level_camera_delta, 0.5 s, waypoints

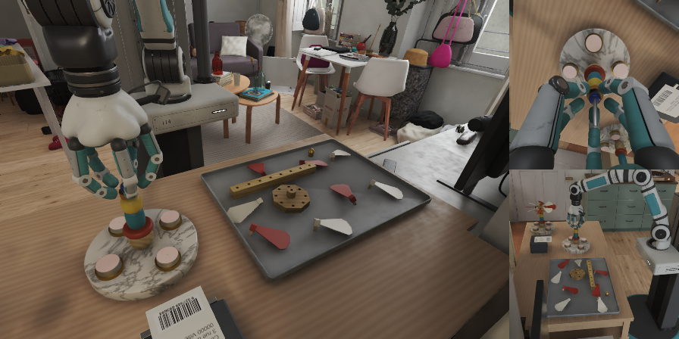R -199 263 345, 0 100 0, 1 0 -100, 31, tips 0 -24 146, 23 -7 146, 14 19 146, -14 19 146, -23 -7 147. Base. Camera 431, 2 56 83, 100 -3 0

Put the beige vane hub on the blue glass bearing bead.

R501445500500500500501t500500500i501499500m500500500r500500500l500500499
